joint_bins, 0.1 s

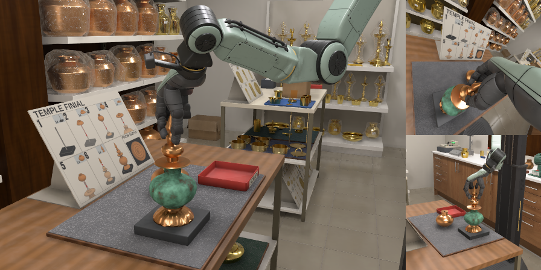R joints -51 30 78 -39 -110 87, 540 365 248, 1 1 -100, 64 -77 -1, 34, tips 20 29 149, 31 82 150, 8 82 150, -13 48 79. Torso joints 824. Camera 204 1152 476, 30 -92 -26, -95 -32 1

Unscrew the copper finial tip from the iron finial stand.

128 128 127 128 128 129 73 128 128 128 128 128 128 128 128 128 128 128 128 128
